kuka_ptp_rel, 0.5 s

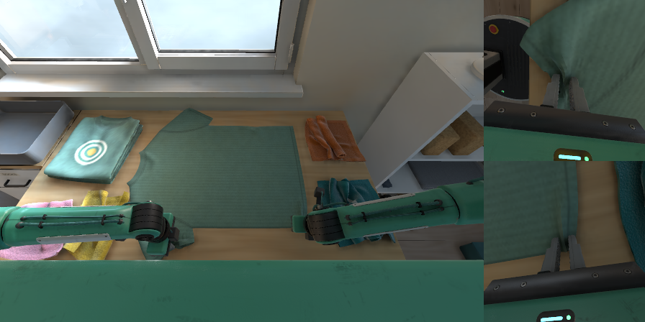R joints 60 51 -116 131 20 -73 101, 361 -207 767, 35 -1 -94, -1 -100 1, 14. L joints 46 58 -96 132 42 -75 171, 297 229 764, 0 -1 -100, 100 -1 0, 16. Torso joints 681. Base. Head 0 54. Camera 125 0 1462, 58 0 -81, 0 -100 0

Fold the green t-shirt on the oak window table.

R: PTP_REL {A1 -0.39, A2 -0.94, A3 0.47, A4 -0.13, A5 -0.03, A6 -0.47, A7 0.47}
R: GRIP(3.2)
L: PTP_REL {A1 0.39, A2 -0.43, A3 0.49, A4 -0.67, A5 0.58, A6 -0.34, A7 -0.52}
L: GRIP(3.5)
